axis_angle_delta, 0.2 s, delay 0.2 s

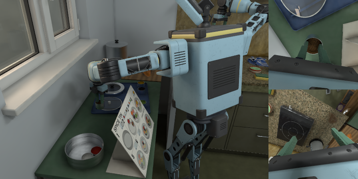R 354 -507 455, 0 0 -100, 0 100 0, 110. L 289 546 137, -1 0 -100, -92 -39 1, 32. Base. Camera -797 912 832, 77 -43 -48, -49 -87 0

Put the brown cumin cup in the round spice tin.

right position: 0.0 0.0 0.0
left position: -6.3 7.8 0.1; rotation: -0.02 -0.40 0.92 0.5; gripper: 4.2
base: 0.0 0.0 0.0
